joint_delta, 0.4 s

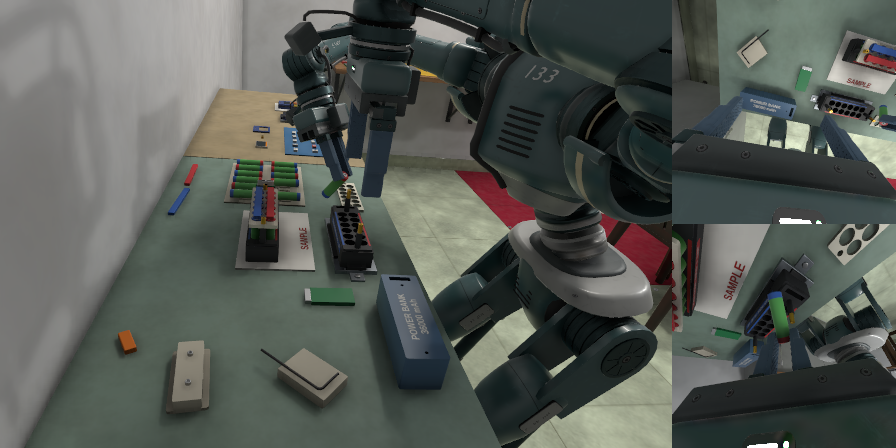R joints 100 46 -103 110 -53 74 -82, 352 -105 121, -38 38 -84, -68 -74 -3, 17. L joints 119 47 -95 114 -66 97 -112, 378 175 239, 0 0 -100, 0 -100 0, 110. Torso joints 322. Base. Camera 488 665 417, -16 -87 -46, -99 12 11

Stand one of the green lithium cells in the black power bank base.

R386535568563668262581494 L501500501498501501499500 T499
